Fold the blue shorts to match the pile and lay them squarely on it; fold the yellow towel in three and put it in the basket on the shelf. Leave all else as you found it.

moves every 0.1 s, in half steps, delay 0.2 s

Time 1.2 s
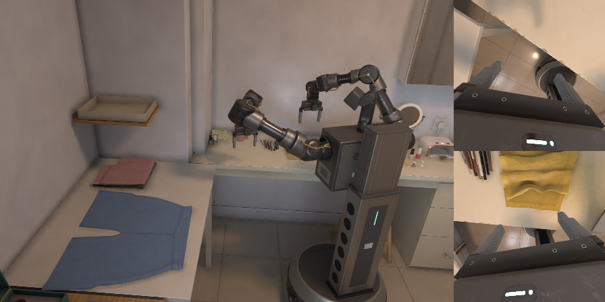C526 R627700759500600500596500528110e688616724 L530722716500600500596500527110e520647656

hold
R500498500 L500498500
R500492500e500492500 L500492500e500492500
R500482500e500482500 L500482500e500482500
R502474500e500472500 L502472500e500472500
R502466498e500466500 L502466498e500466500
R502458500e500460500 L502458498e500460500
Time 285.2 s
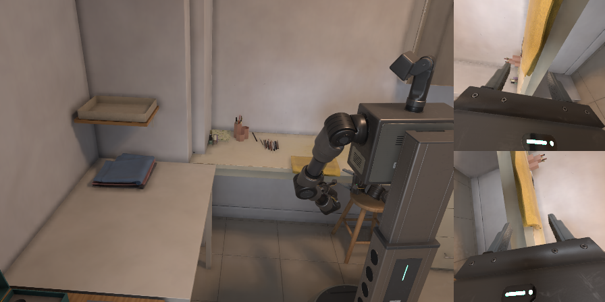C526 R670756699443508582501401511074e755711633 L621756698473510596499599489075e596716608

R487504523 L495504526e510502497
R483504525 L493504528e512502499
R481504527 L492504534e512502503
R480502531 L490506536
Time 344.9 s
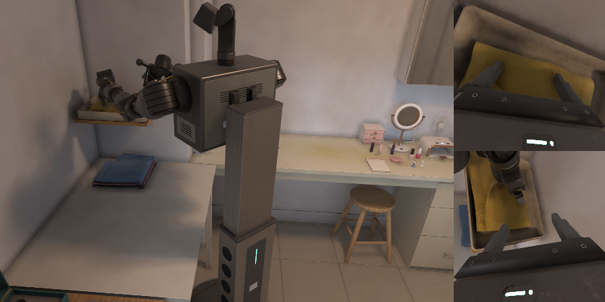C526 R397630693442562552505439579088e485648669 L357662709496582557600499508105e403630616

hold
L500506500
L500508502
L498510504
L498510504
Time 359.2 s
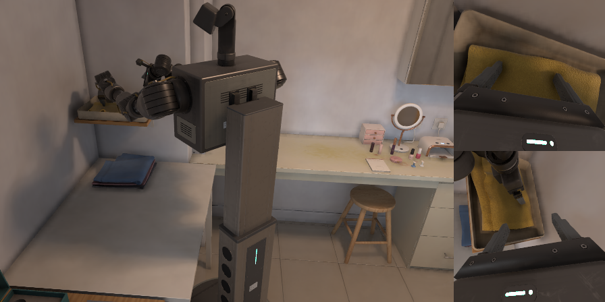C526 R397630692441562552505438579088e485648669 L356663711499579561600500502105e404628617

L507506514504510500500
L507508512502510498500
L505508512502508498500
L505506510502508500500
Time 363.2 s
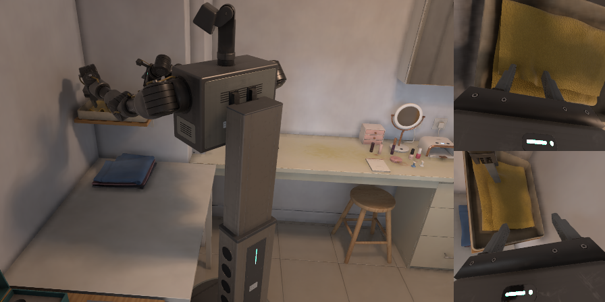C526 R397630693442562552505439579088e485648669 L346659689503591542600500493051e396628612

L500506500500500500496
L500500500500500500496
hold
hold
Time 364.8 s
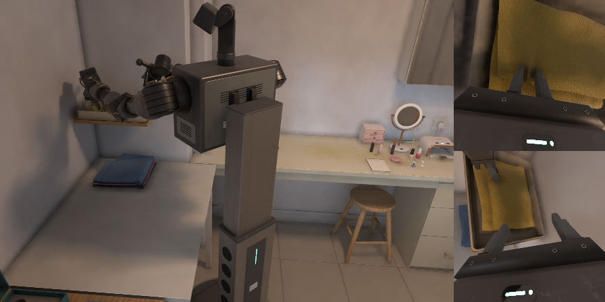C526 R397630693442562552505439579088e485648669 L346662690503591542600500493024e396629612

L502500500500500500496
hold
L500500500500500500496
L500500500
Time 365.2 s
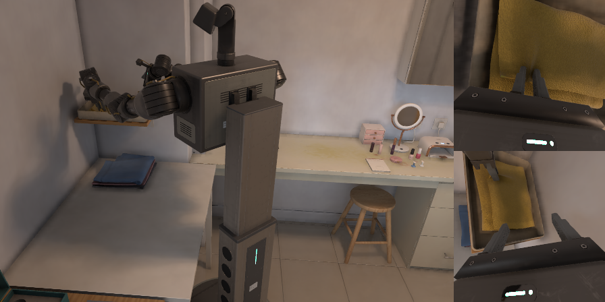C526 R397630693442562552505439579088e485648669 L346662690503591542600500493016e396629612

L500498500500500500497
hold
L500500500500500500497
hold
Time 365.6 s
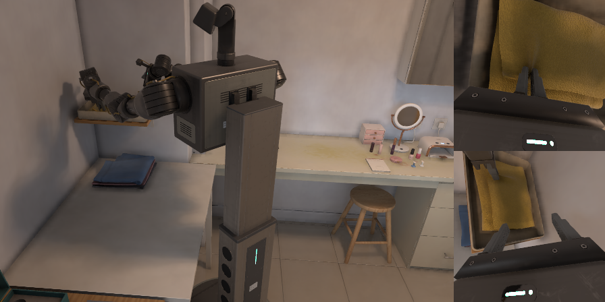C526 R397630693442562552505439579088e485648669 L346662690503591542600500493008e396629612

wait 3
L500500500500500500506
hold
hold
L500498498
L500494498
L500492496498500500500
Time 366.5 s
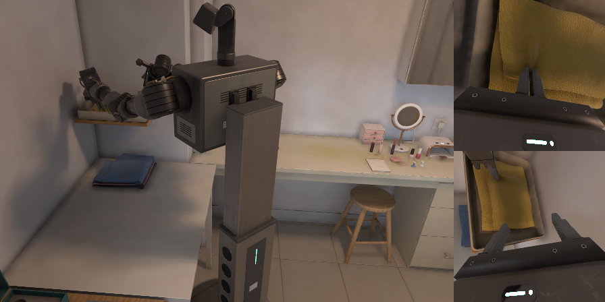C526 R397630693442562552505439579088e485648669 L346662690503591542600500493005e396629612

L500492496
L498494492
L498494490498500500500
L497496486496500500500
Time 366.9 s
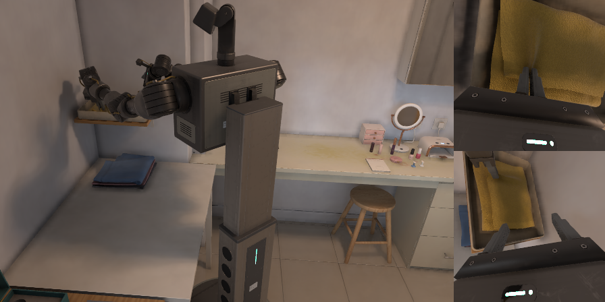C526 R397630693442562552505439579088e485648669 L346661689503591541600499493005e396628612

L497498484
L497498484498500502500
L497498482498500502500
L497500484496500500500
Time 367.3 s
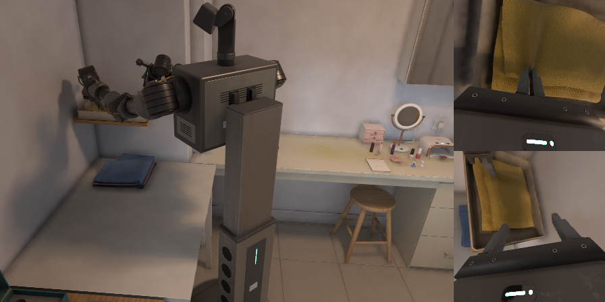C526 R397630693442562552505439579088e485648669 L345660686503592540600499493005e396630611

L497500484
L499500484
L499502486
L499502488498500500500
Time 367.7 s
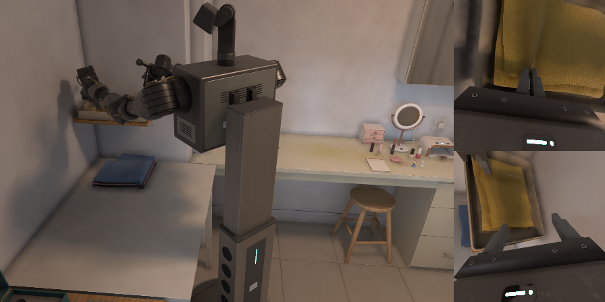C526 R397630693442562552505439579088e485648669 L344660683503592538600499493005e396631610

L498502490
hold
L500500496
L500500498
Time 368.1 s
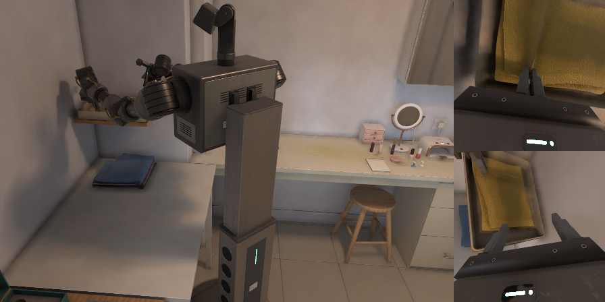C526 R397630693442562552505439579088e485648669 L344660680503593537600499493005e396632610

hold
hold
L500502500500500500540
L500504500500500500540
L500506500500500500540
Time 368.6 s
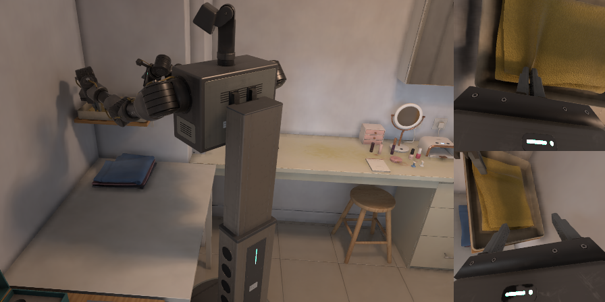C526 R397630693442562552505439579088e485648669 L344661680503593537600499493005e396633610

L498506500500500502540
L498504500500500502540
L498502500
hold
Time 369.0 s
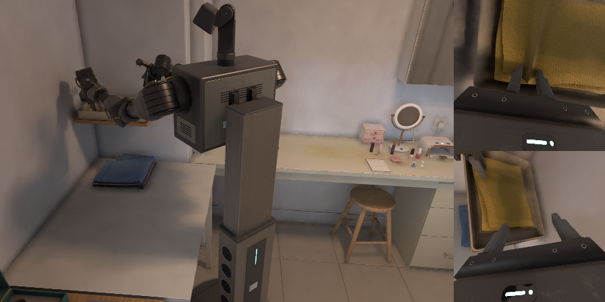C526 R397630693442562552505438579088e485648669 L344662680503593537600500493042e396633610

hold
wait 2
L498500500
hold
hold
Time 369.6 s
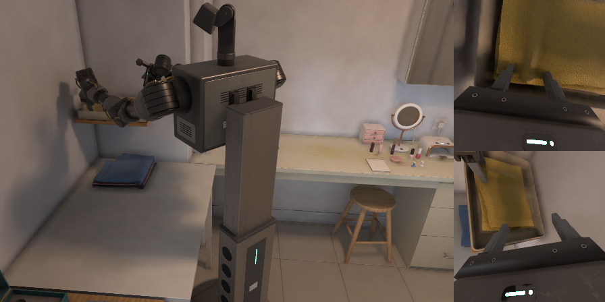C526 R397630693442562552505438579088e485648669 L344662680502593537600500493061e396633609

hold
hold
L498500500
hold
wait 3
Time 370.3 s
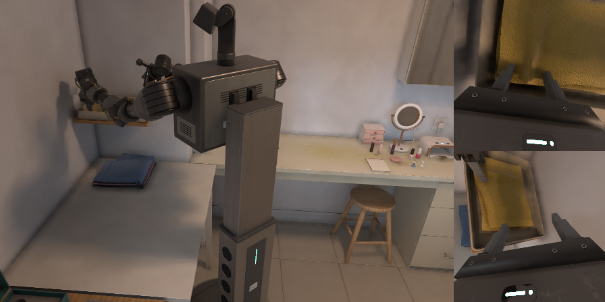C526 R397630693442562552505439579088e485648669 L343662680502593537600500493061e396633609

L500500500
L498500500
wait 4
L500500500
hold
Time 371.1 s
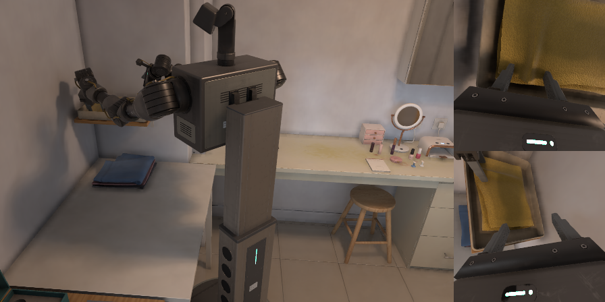C526 R397630693442562552505439579088e485648669 L343662680502593537600500493061e395632609

hold
L500502500500500500516
L500504500
hold
L502502500
hold
L502502498
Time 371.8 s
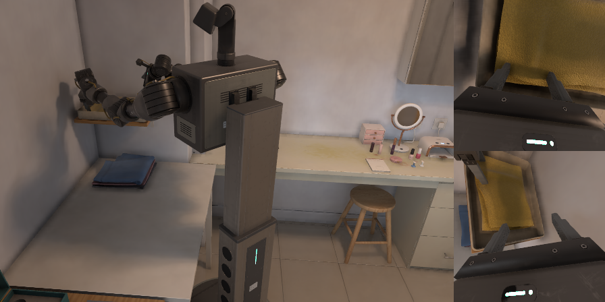C526 R397630693442562552505438579088e485648669 L343662680502593537600500493077e395633609

hold
L504500500
L504500500
L504498500
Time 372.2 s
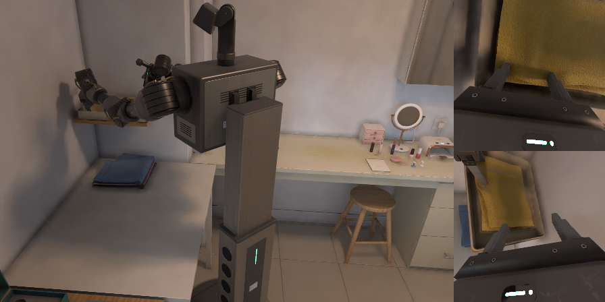C526 R397630693442562552505439579088e485648669 L343663680502593537600500493077e396633609

L502490500
L500478500
L500468500
L500464500
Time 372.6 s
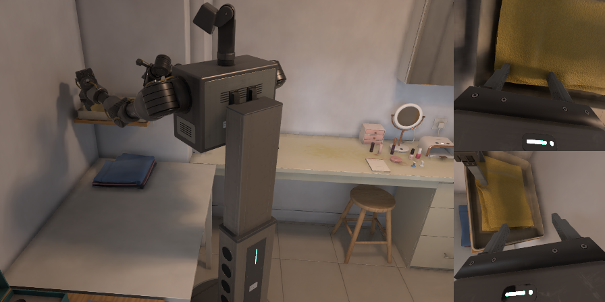C526 R397631693442562552505438579088e485648669 L344662680502593537600500493077e396632610

L502466500506500498500
L502466500510500498500
L506468500512498499500
L508468500514498501500
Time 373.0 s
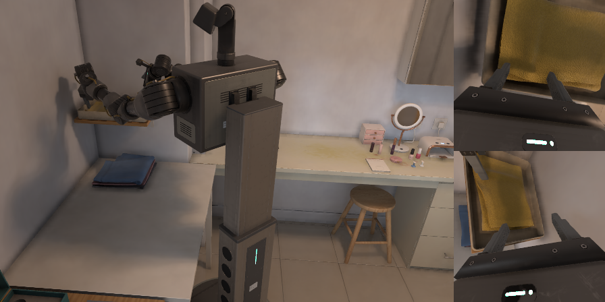C526 R397630693442562552505439579088e485648669 L344655680503592540600500493077e397631611

L510470500514500501500
L510470500516500499500
L510468500516500499500
L510468502516500499500
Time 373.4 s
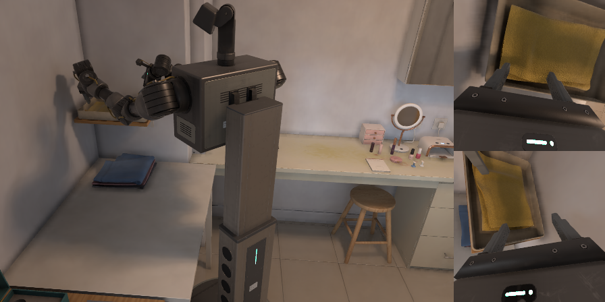C526 R397630693442562552505439579088e485648669 L345648680503587548600500494077e401632613

L512466503514500499500
L512466503514500499500
L512466503516500499500
L512468503516500501500
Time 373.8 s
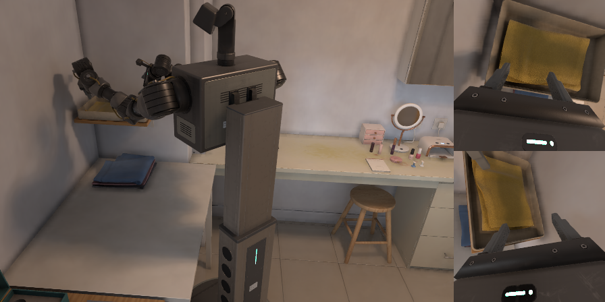C526 R397630693442562552505438579088e485648669 L347641681503581558600500494077e405632616

L510470502514500501500
L510472502512500499500
L510476502510500498500
L510480502510500498500
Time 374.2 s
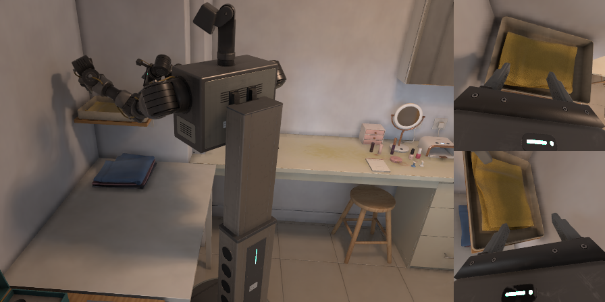C526 R397630693442562552505439579088e485648669 L349635681503575566600501494077e410630619

L508484502508500500500
L506486500506500500500
L504492500
hold
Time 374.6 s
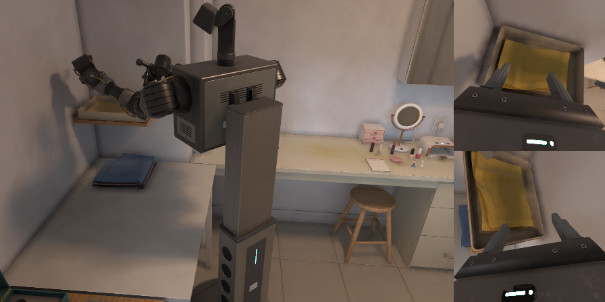C526 R397630693442562552505439579088e485648669 L351631682504570571600501494077e413629621

hold
hold
B493500505
B480500512
L502496496502500500500 B466499522
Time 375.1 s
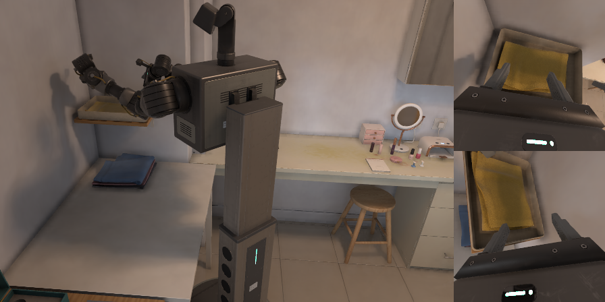C526 R397631693442562552505439579088e486648668 L351631682504570571600500494077e413629620

L507490484 B455499530
R509488478 B446498536
B440498538
B437498539
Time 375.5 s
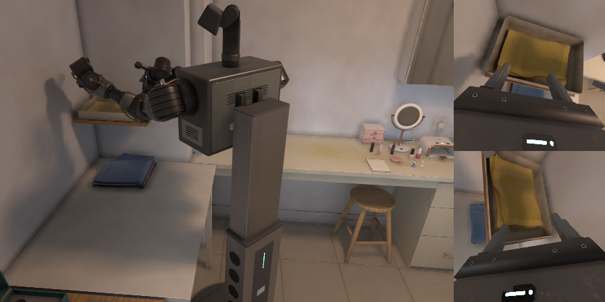C526 R398631675438563548499439579088e489649653 L353631661499570572600500501077e422629599

B438498538
B444498536
B453498530
R494506508 B463499523
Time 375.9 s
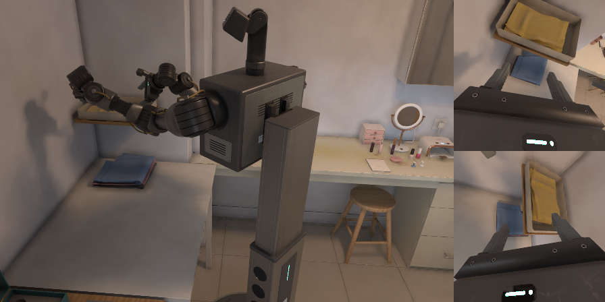C526 R406630639433562541490438578088e497648631 L363630620490569572599501513077e436629570

B476499514
L500500506 B490500505
R498504510 L498504510
hold
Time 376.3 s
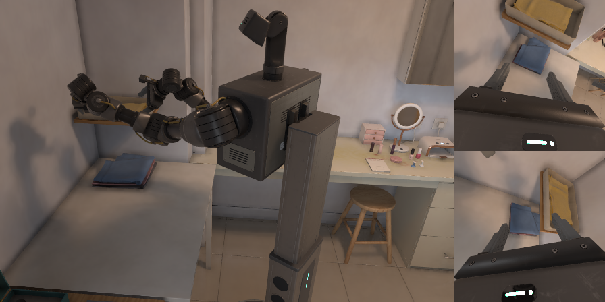C526 R411630622430562537486438577088e502648622 L369630600486569571598501519077e443629558

hold
hold
hold
hold
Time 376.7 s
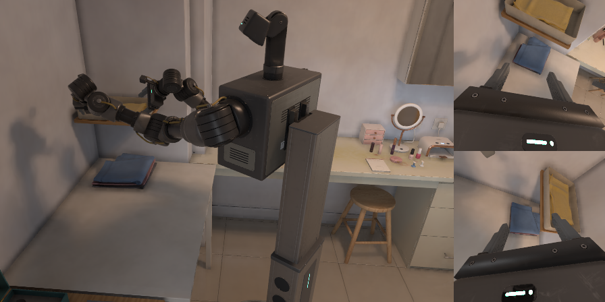C526 R410631625431562536485439578088e502648623 L368631603487570570598500518077e443629559

hold
hold
hold
hold
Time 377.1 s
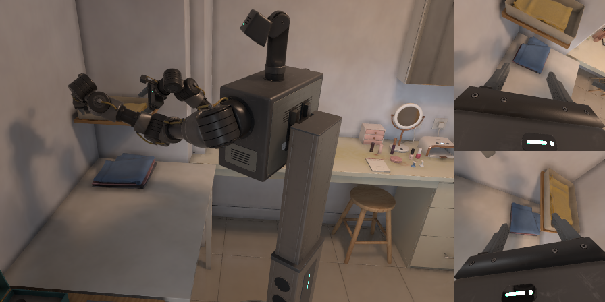C526 R411630624431562536486438577088e502648622 L369630602486569571598500519077e443629558

hold
hold
hold
hold
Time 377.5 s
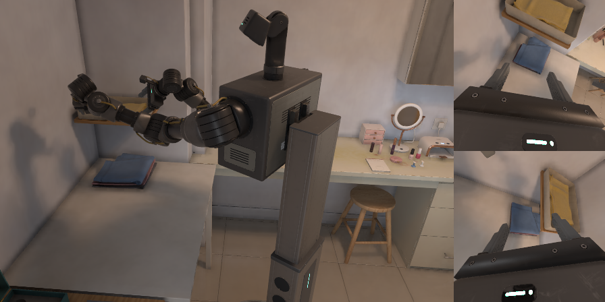C526 R411630624431562536486438577088e502648622 L369630602486569571598500519077e443629558

hold
hold
hold
hold
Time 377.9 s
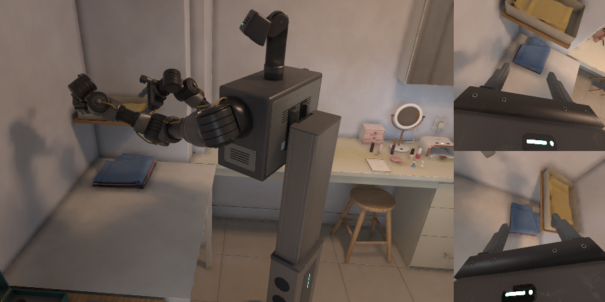C526 R410631624431562536486439578088e502648622 L369631602486570571598500519077e443629558

hold
hold
hold
hold
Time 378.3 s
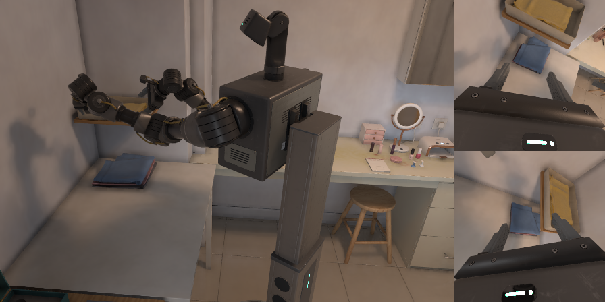C526 R411630624431562536486438578088e502648622 L369630602486569571598500519077e443629558

hold
hold
hold
hold
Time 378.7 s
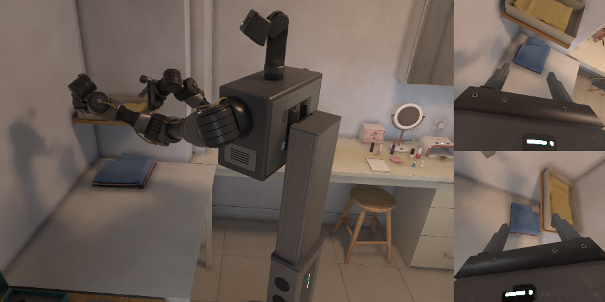C526 R411630624431562536486439578088e502648622 L369631602486570571598500519077e443629558

done
